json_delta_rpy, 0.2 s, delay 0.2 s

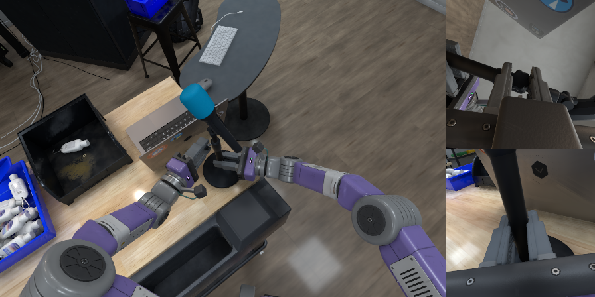R 511 348 978, 8 99 -9, 100 -8 0, 21. L 498 376 1092, 91 -38 -13, 17 7 98, 24. Camera 160 199 1752, 45 16 -88, 15 -98 -10

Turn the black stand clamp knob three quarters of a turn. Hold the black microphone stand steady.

{"right": {"grip": 0.00}, "left": {"position": {"x": -0.1, "y": 0.1, "z": 0.5}, "rotation": {"roll": 6.1, "pitch": -13.4, "yaw": -0.6}, "grip": 0.00}}
